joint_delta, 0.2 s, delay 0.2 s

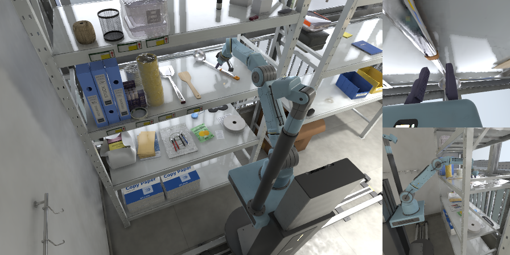R joints 4 44 8 53 -12 71 -48, 769 33 1186, 39 20 -90, -44 90 1, 34. Torso joints 579. Base. Camera -438 670 2036, 64 -24 -72, -35 -94 0

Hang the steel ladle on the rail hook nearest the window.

R492535499465501489506499 B500500500
